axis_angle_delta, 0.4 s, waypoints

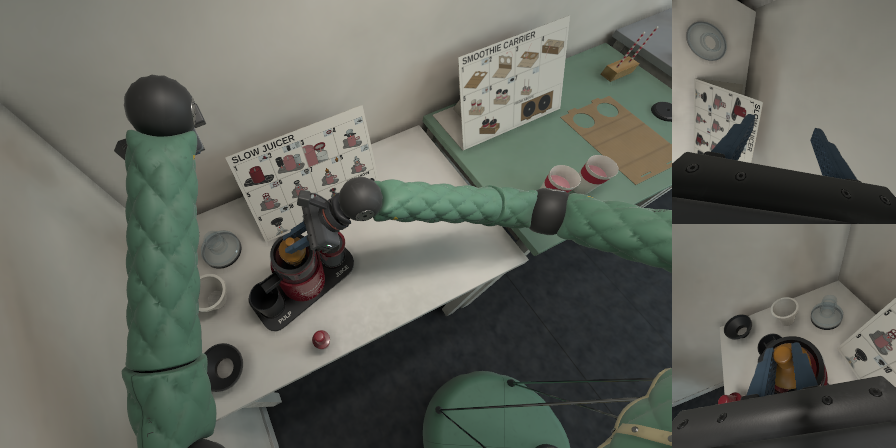R 797 261 272, 34 72 -61, 91 -41 2, 21. L 1025 316 489, 63 -8 -77, 76 -15 64, 74. Base. Camera 454 346 972, 40 -25 -88, -61 -79 -5

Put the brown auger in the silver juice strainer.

right position: 0.3 0.4 -0.1; rotation: 0.72 0.70 0.02 1.1; gripper: 1.5
left position: 0.0 0.0 0.0
base: 0.0 0.0 0.0
